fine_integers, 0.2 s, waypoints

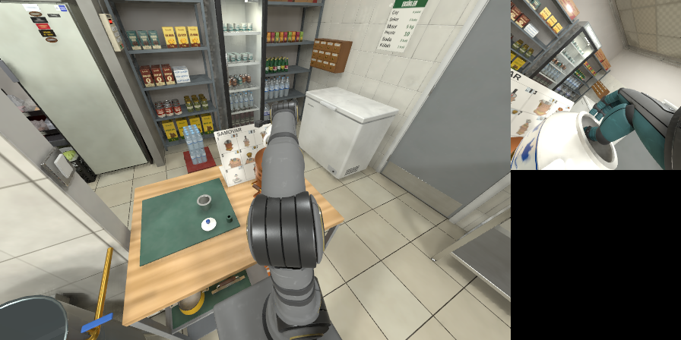R 534 -225 1264, 41 -31 -86, 69 -51 52, 20, tips 12 24 104, 18 56 105, 4 56 105. Base. Camera 16 124 1559, 68 -31 -66, -42 -91 0
53417,-22509,126374,23514,11914,3229,2006,1235,2353,10426,1812,5642,10479,390,5598,10482,0,0,0

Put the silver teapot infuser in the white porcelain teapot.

53421,-22507,126395,23513,11913,3230,2706,1235,1917,10418,1810,5961,10478,393,5936,10488,6,15,-1
